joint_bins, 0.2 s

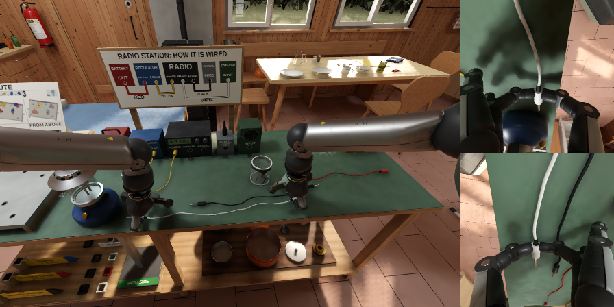R joints 104 36 -124 97 -69 -3 135, 567 -281 16, 10 -17 -98, 97 24 6, 7, tips 0 -15 128, 23 90 139, 0 9 130, -23 83 143. L joints 105 30 -127 101 -70 -3 150, 543 256 16, 10 24 -96, -99 16 -6, 7, tips 0 15 128, 23 -91 139, 0 -10 130, -23 -82 144. Torso joints 697. Base. Camera 142 -8 614, 76 -7 -64, -9 -100 0

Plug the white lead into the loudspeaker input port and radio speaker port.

138 131 134 134 117 135 129 0 128 126 130 128 127 128 128 130 131 128 123 130 139 132 134 133 118 136 127 0 128 131 130 128 132 130 128 124 133 128 130 129 128 128 128 128
